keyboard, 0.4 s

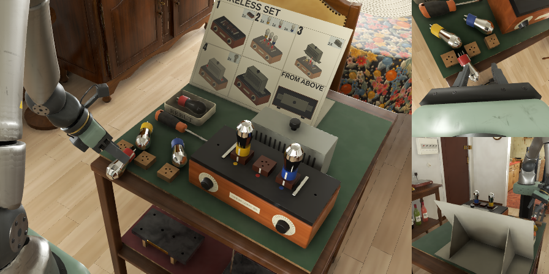R -183 706 726, 55 82 15, 54 -22 -81, 50. Camera 794, 2 67 75, 100 -3 0

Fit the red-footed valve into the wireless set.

> a8 f19 w1 i16 q18 l6
